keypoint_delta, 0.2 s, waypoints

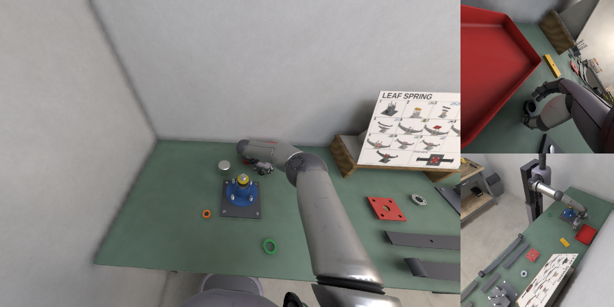R 155 630 437, 1 100 0, 100 -1 -6, 38, tips 12 14 104, 21 65 105, 5 65 105, -9 34 55. Base. Head 4 49. Camera 646, 0 75 66, 100 0 0

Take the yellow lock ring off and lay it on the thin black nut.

R500459500487500503511500497t500492500i499508500m500507500r500500500 B500500500
